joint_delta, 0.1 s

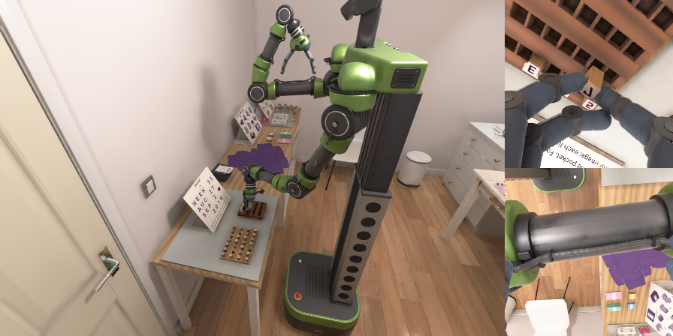R joints -2 78 129 -1 113 1, 267 -215 1587, 0 0 -100, 100 0 0, 126, tips 0 -75 146, 12 74 147, -12 74 147. L joints -34 17 66 -22 -106 -27, 498 -1 875, 21 -7 -97, -44 88 -16, 0, tips 0 13 145, 12 -11 144, -12 11 129. Torso joints 790. Base. Camera 211 986 1831, 20 -81 -56, -98 -22 -3

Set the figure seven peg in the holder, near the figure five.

R500500500500499500500 L499504477500516509500t500494498i500506498m500502500 B500500500
